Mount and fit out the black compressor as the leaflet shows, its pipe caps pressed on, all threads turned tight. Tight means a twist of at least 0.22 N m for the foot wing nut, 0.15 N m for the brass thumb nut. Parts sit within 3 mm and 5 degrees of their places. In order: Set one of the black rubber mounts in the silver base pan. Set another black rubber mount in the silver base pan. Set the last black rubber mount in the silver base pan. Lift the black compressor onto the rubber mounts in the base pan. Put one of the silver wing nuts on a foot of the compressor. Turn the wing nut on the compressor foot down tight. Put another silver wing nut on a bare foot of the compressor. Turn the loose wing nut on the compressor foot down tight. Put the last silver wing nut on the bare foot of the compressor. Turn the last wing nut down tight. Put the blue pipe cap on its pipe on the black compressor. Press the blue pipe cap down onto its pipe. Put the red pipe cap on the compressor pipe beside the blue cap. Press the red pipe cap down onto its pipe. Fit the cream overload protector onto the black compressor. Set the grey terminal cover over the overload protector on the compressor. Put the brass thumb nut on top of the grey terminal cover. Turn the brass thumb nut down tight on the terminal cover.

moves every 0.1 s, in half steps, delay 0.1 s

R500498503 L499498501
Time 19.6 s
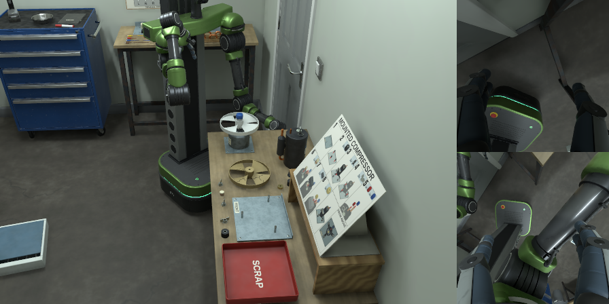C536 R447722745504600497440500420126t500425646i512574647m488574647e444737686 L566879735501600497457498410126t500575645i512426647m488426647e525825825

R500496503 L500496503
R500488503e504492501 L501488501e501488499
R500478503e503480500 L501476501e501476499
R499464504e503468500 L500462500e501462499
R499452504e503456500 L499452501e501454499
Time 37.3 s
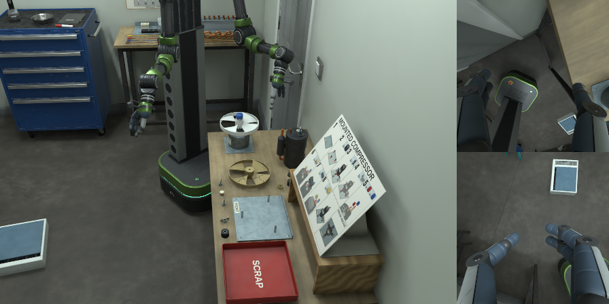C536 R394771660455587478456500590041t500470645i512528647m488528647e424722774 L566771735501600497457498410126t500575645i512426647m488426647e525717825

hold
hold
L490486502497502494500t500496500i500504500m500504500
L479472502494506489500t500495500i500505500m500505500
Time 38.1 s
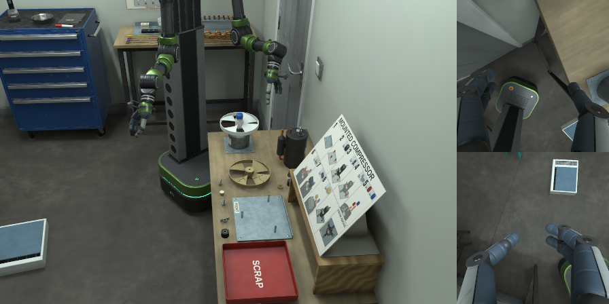C536 R394771660455587478456500590041t500470645i512528647m488528647e424722774 L558762735515598489450498413115t500566647i512434648m488434648e518719831

L432416500480518465500
L432418500480518465500
L435422500479516467500
L441426499480514471500
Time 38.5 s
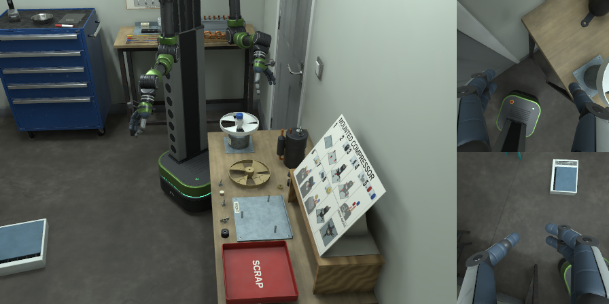C536 R394771660455587478456500590041t500470645i512528647m488528647e424722773 L547748734532591476441499419120t500569646i512432647m488432647e512721840

L453440500484512477500
L466456501488510483500
L482476502
hold
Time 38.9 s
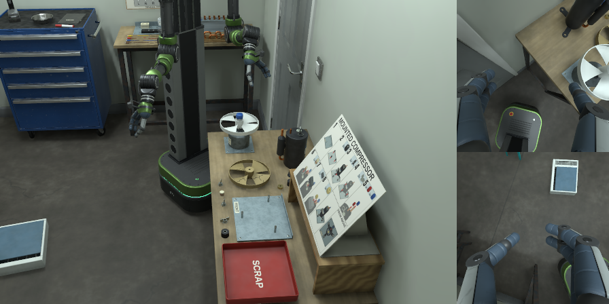C536 R394771660455587478456500590041t500470645i512528647m488528647e424722773 L541739734541585466436500423120t500569646i512432647m488432647e509722844

hold
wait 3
L500498506
hold
hold
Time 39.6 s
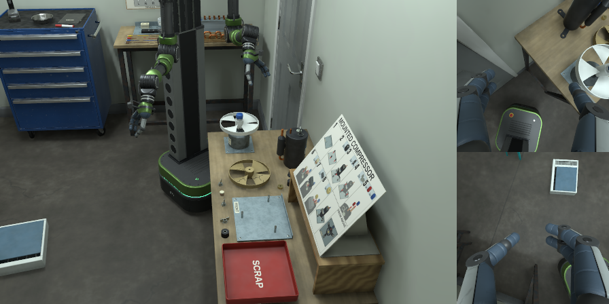C536 R394771660455587478456500590041t500470645i512528647m488528647e424722773 L541739734541585466436500423120t500569646i512432647m488432647e509722845

hold
hold
B500497502
B500492506
B501486511
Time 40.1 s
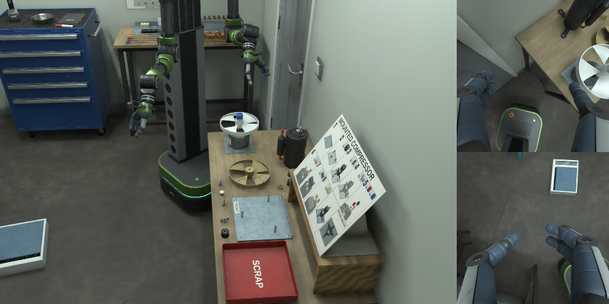C536 R395771659455587478455500589041t500470645i512528647m488528647e423722772 L541739734541585466437500423120t500569646i512432647m488432647e508722844

B502480516
B502474520
B502469524
B503464528
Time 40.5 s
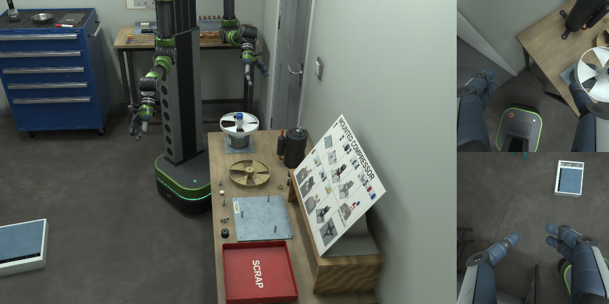C536 R397771649456587475451500587041t500470645i512528647m488528647e419722764 L539739732542585469441500419120t500569646i512432647m488432647e501722840

B504459533
B505453536
B505449540
R499500499 B505445543
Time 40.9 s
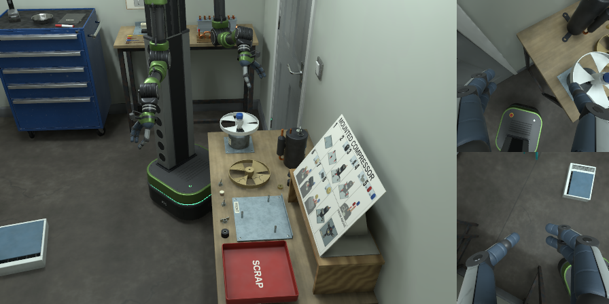C536 R403771630459587471442500582041t500470645i512528647m488528647e414722747 L536739727545585473449500414120t500569646i512432647m488432647e487722831

B506442546
B506439548
B507437550
B507434552
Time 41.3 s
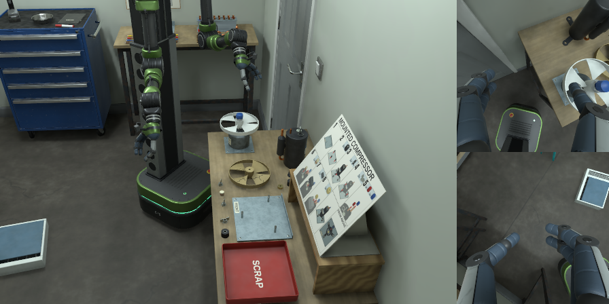C536 R414771607464587466432500573041t500470645i512528647m488528647e409722724 L532739721549585480461500408120t500569646i512432647m488432647e470722817

B507432553
B507431554
B508430555
B508429556
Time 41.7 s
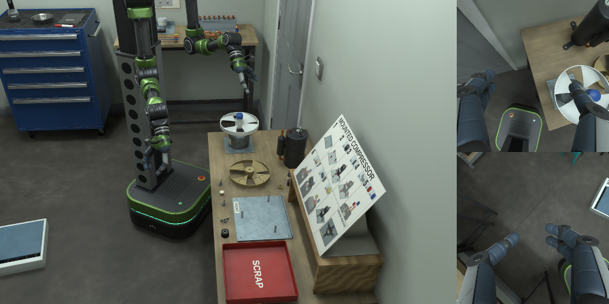C536 R430771582469587461421500561041t500470645i512528647m488528647e407722697 L529739713551585487476500403120t500569646i512432647m488432647e453722799

B508429555
B507431554
B508432553
B507434553
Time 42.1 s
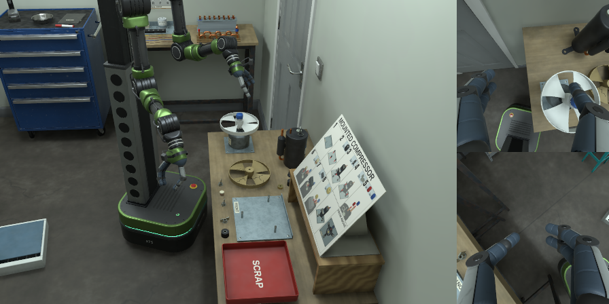C536 R450771559476587457413500548041t500470645i512528647m488528647e409722670 L527739704553585496491500400120t500569646i512432647m488432647e438722777

B507436551
B506439549
B506441546
B505445543
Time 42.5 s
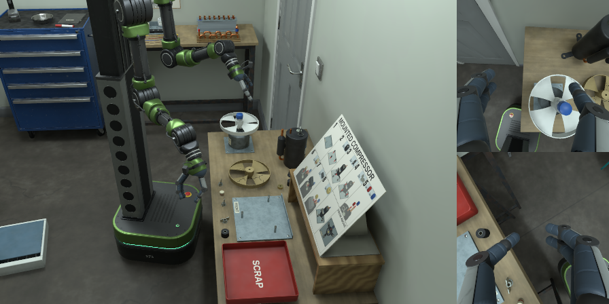C536 R471771543482587454407500536041t500470645i512528647m488528647e415722646 L527739697553585503506500400120t500569646i512432647m488432647e429722757

B505449540
B505453536
B504458533
B503463529
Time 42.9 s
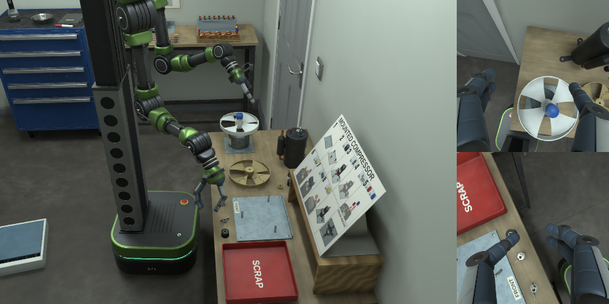C536 R488771531487587452403500525041t500470645i512528647m488528647e421722628 L528739691552585509516500401120t500569646i512432647m488432647e424722740

B502469525
B502474521
B502479516
B501485512
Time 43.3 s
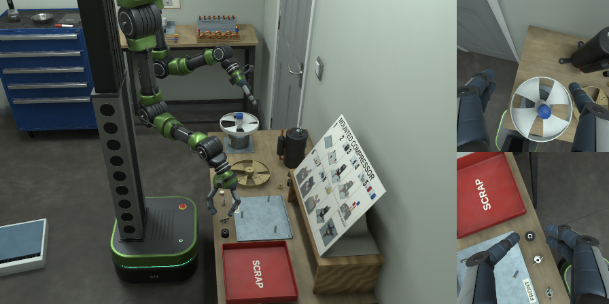C536 R499771526490587451402500519041t500470645i512528647m488528647e426722619 L528739688552585512522500403120t500569646i512432647m488432647e421722730

B500491507
hold
hold
hold
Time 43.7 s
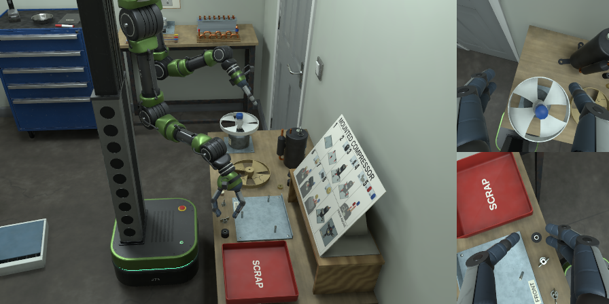C536 R501771525491587451402500518041t500470645i512528647m488528647e427722617 L528739687551585513524500403120t500569646i512432647m488432647e421722728

hold
hold
hold
hold
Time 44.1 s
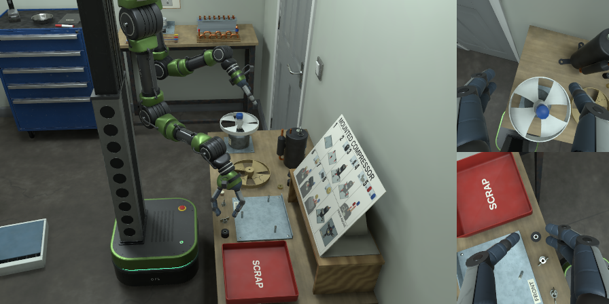C536 R501771525491587451402500518041t500470645i512528647m488528647e427722617 L528739687551585512524500403120t500569646i512432647m488432647e421722728

hold
hold
R498514511
R498532523
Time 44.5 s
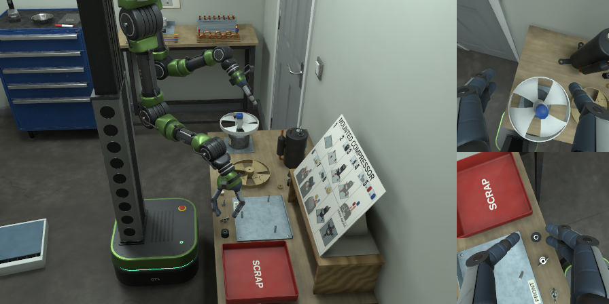C536 R501771525491587451402500518041t500470645i512528647m488528647e427722617 L528739687551585512524500403120t500569646i512432647m488432647e421722728

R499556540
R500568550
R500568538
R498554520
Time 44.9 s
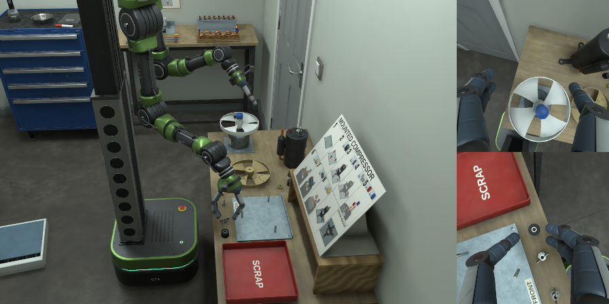C536 R501782532491587451402500518041t500470645i512528647m488528647e425722619 L528739687551585513524500403120t500569646i512432647m488432647e421722728

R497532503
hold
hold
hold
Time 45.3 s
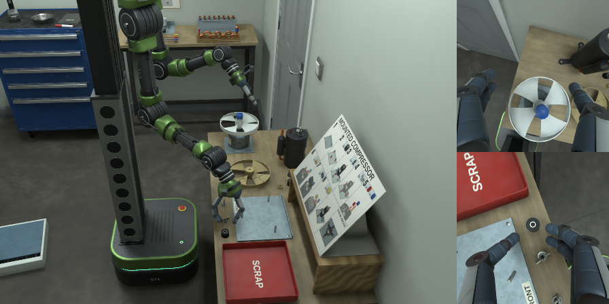C536 R501786532491587451402500518041t500470645i512528647m488528647e425722619 L528739687551585512524500403120t500569646i512432647m488432647e421722728

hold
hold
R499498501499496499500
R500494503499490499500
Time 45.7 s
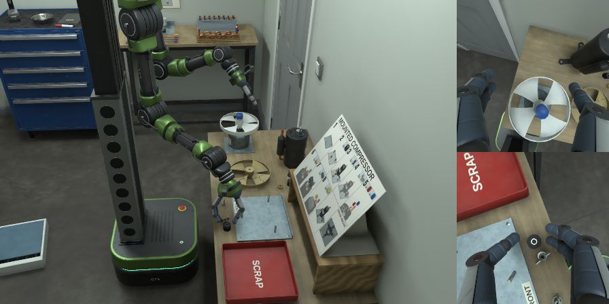C536 R501786532491587451402500518041t500470645i512528647m488528647e425722619 L528739687551585512524500403120t500569646i512432647m488432647e421722728

R499486504499480499500
R499478504500474500500
R499478504500470500500
R500484506500470500500
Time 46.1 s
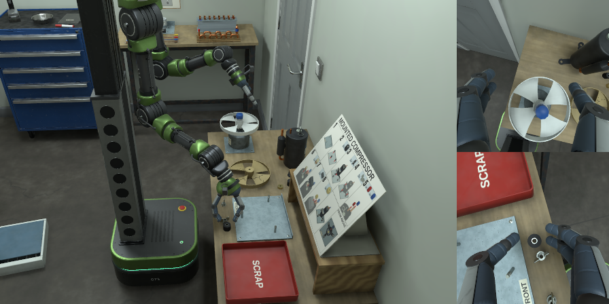C536 R501783533498586450400500505041t500470645i512528647m488528647e423722621 L528739687551585512524500403120t500569646i512432647m488432647e421722728

R500500506499476499500
R497512506500484500500
R496514504500492500500
R497508503
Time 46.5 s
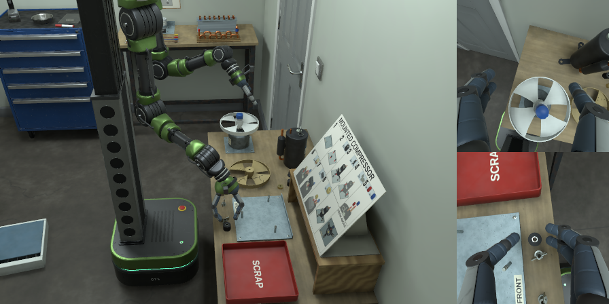C536 R502784534503586450400500493041t500470645i512528647m488528647e422722621 L528739687551585512524500403120t500569646i512432647m488432647e421722728

hold
hold
hold
R497512503
R497526506501498499500
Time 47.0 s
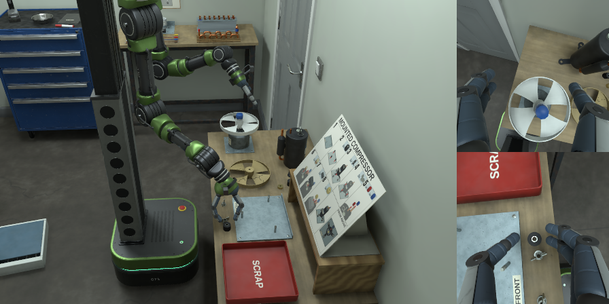C536 R502785534504586450400500493041t500470645i512528647m488528647e422722621 L528739687551585512524500403120t500569646i512432647m488432647e421722728

R498542509
R498546509
R498544509
R498536509
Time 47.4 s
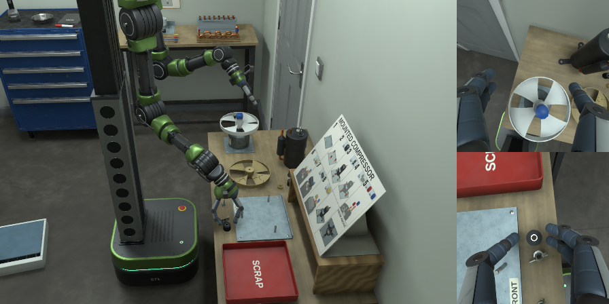C536 R502792535505587450400501492041t500470645i512528647m488528647e423722621 L528739687551585512524500403120t500569646i512432647m488432647e421722728

R497524506
hold
hold
Rt500504500i500496500m500496500
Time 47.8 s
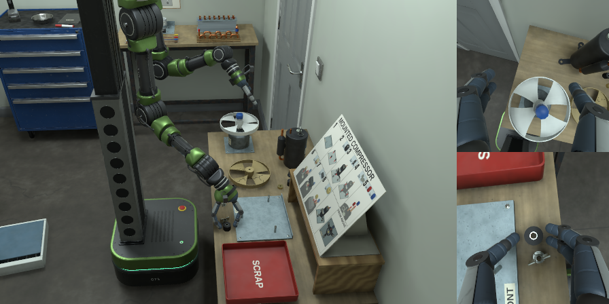C536 R502796535505587450400501492041t500470645i512528647m488528647e423722620 L528739687551585512524500403120t500569646i512432647m488432647e421722728

Ri500495500m500495500
Rt500505500i500495500
Rt500504500i500495500m500495500
R499502501500500500500t500504500i500495500m500495500
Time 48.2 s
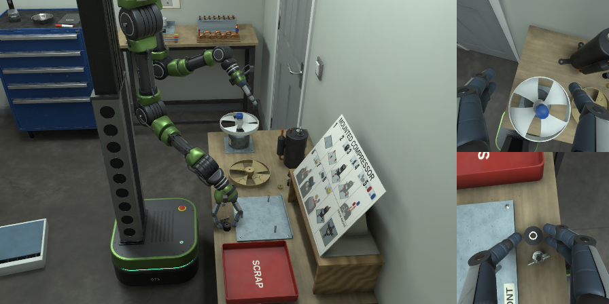C536 R501796535504587450400500492033t500474645i512524647m488526647e423722620 L528739687551585512524500403120t500569646i512432647m488432647e421722728

Rt500504500i500495500m500495500
Rt500504500i500495500m500495500
Rt500504500i500495500m500495500
Rt500499500i500500499m500495500
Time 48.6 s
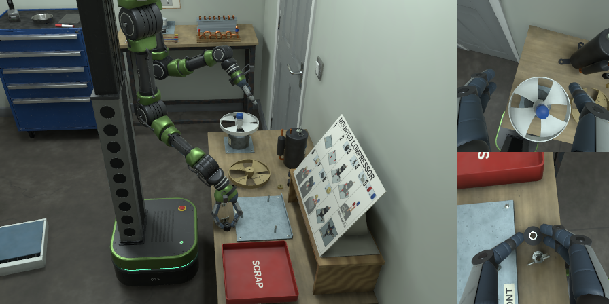C536 R501796535504586450400500492026t500478645i512519647m488524647e423722620 L528739687551585512524500403120t500569646i512432647m488432647e421722728

Ri500500499m500495500
Rm500495500
Rm500495500
Rm500494500
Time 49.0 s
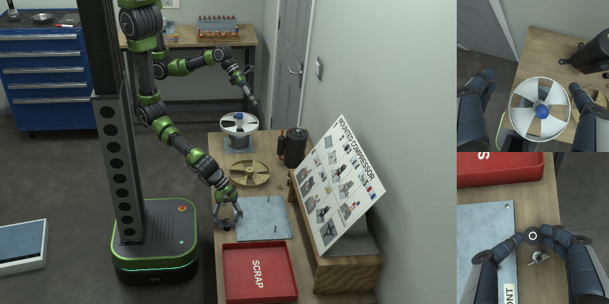C536 R501796535504586450400500492026t500477645i512520646m488521647e423722620 L528739687551585512524500403120t500569646i512432647m488432647e421722728

Rm500494500
Rm500494500
R499502501m500494499
Rt500506498i500496499m500494498
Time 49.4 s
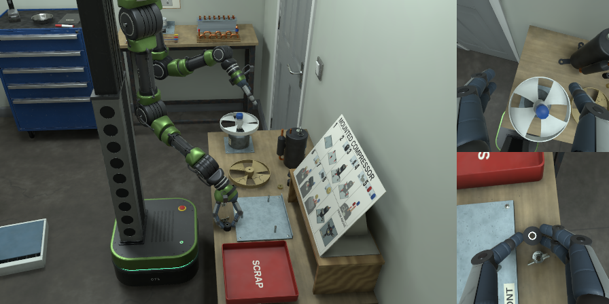C536 R501795535504586450400500492024t500476645i512519646m488517647e423722620 L528739687551585512524500403120t500569646i512432647m488432647e421722728

Rt500518493i500487495m500486494
Rt500528487i500479492m500478490
Rt500529486i500478491m500476489
Rt500527487i500478491
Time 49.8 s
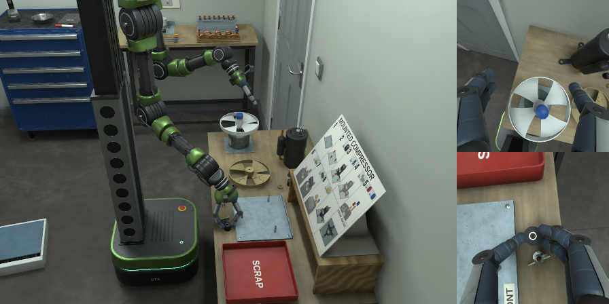C536 R502796535504587450400500492017t500482643i512517646m488515646e423722620 L528739687551585512524500403120t500569646i512432647m488432647e421722728

hold
Rt500525488i500478490
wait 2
R500482503500498500500 L499482501
R503464508500494500500 L499468501
R515442528500482500500t500523489i500480491m500479490 L499456501
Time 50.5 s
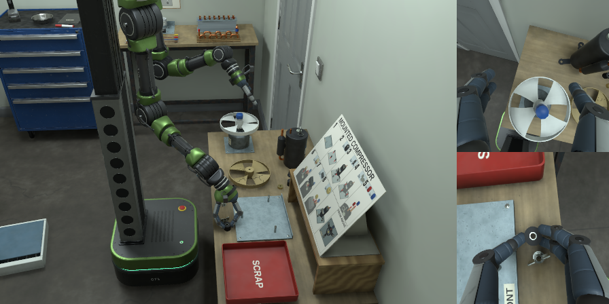C536 R502795536504587450400500491016t500482643i512517645m488515646e423722621 L528737687551585512524500403120t500569646i512432647m488432647e422722728

R525430550500472500500t500517493i500484494m500483493 L496460502
R533428574501462501500i500485494 L496470502
R536432585500458503500t500518493i500483494m500482493
R536448582501458501500t500522490i500481492m500480491 L499494501
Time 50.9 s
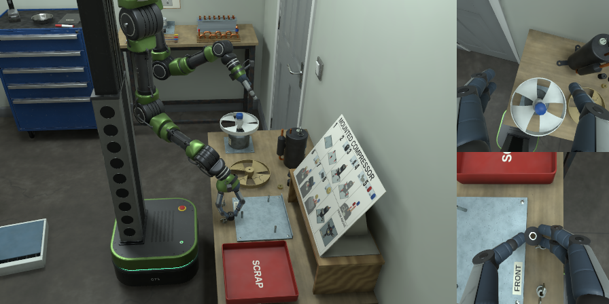C536 R506784544512587452403500475017t500481644i512517645m488515646e419722624 L528731687551585513524500403120t500569646i512432647m488432647e423722727

R531468570500460500500t500524489i500479491m500478490
R520494546500468500500t500526488i500478490m500477489
R511514526500476500500
R503518511t500520492i500482493m500481492
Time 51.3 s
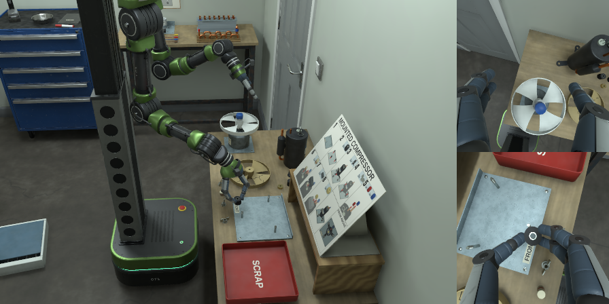C536 R512779555522587455411499455016t500482644i512516645m488515646e417722626 L528731687551585512524500403120t500569646i512432647m488432647e424722727

Rt500517493i500485494m500484493
hold
hold
hold
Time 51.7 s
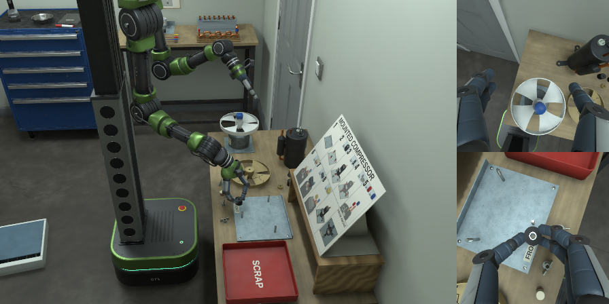C536 R512781556523587456413499451017t500481644i512517646m488515646e417722625 L528731687551585512524500403120t500569646i512432647m488432647e424722727

R505500486
R513504471
R518512462
R517518464
R510522477
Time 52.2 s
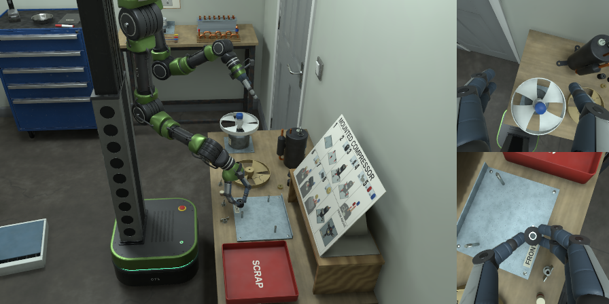C536 R514783551523587456413499451017t500481644i512517646m488515646e422722622 L528731687551585512524500403120t500569646i512432647m488432647e424722727

R505522488
R499520499
R497518500500500500500
hold
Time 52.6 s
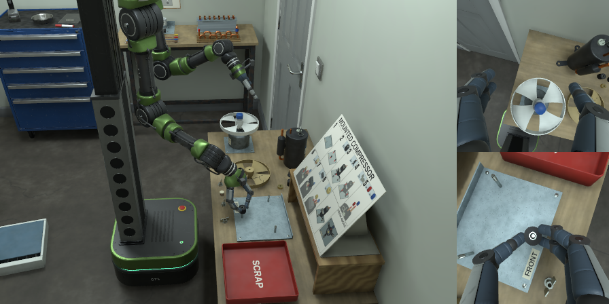C536 R516787549523587456413499452017t500481644i512517646m488515646e423722620 L528731687551585513524500403120t500569646i512432647m488432647e424722727

R499506501
hold
hold
hold
